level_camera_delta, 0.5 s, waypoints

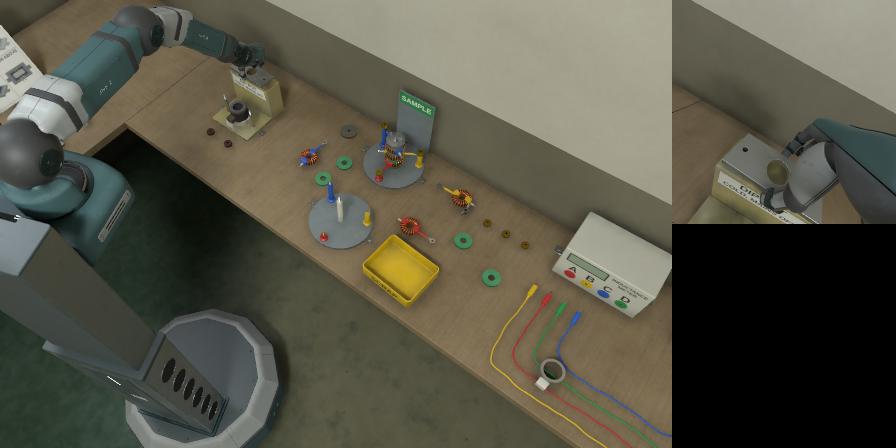R -311 1130 1255, -20 97 17, 66 0 75, 33, tips 15 14 124, 15 79 125, 6 44 63. Base. Camera 1279, -4 85 52, 100 5 0

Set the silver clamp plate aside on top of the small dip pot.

R504514502501500500498t500499500i500501500m500500500 B500500500
